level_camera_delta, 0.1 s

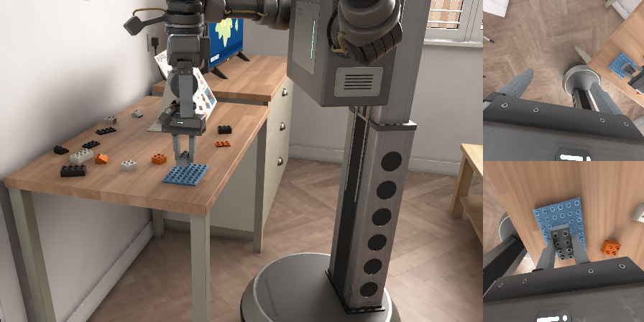R -146 460 1086, 0 100 0, -98 0 21, 30. L -97 209 758, 0 100 0, -14 0 99, 110. Base. Camera 516, 1 40 92, 100 -2 0

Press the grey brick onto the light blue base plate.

R501518500500499500470 L499500501 B500500500
